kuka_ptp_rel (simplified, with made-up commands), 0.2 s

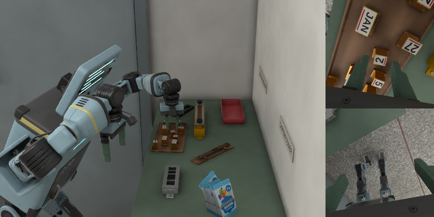R joints 157 39 -86 106 -54 106 -106, 398 -165 246, 0 0 -100, 0 -100 0, 110. L joints 149 79 -106 115 -79 99 150, 417 419 67, 0 0 -100, 91 41 0, 36. Torso joints 367. Base. Camera 999 -1322 960, -31 86 -40, 94 33 -3

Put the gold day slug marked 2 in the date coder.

L: PTP_REL {A1 -2.18, A2 0.65, A3 -0.71, A4 0.93, A5 -1.74, A6 -2.38, A7 0.03}
